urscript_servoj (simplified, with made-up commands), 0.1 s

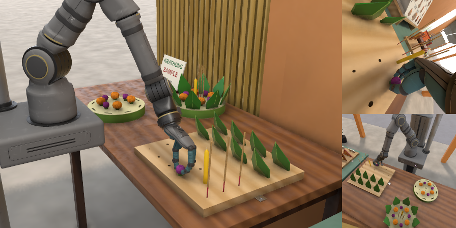R joints 44 30 6 128 80 -31 -54, 311 -296 22, -17 -4 -99, 26 -97 0, 18, tips 12 23 105, 18 53 105, 3 55 106. Torso joints 558. Base. Camera -148 -1013 507, 48 80 -36, 86 -51 0
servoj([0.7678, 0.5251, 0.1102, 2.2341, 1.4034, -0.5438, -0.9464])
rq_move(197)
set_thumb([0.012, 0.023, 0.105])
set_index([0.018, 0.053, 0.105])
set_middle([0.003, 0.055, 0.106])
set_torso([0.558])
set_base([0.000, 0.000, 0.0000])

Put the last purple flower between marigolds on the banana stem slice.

servoj([0.7704, 0.4884, 0.1125, 2.2436, 1.4503, -0.5378, -0.9986])
rq_move(247)
set_thumb([0.013, 0.032, 0.103])
set_index([0.018, 0.049, 0.104])
set_middle([0.003, 0.055, 0.105])
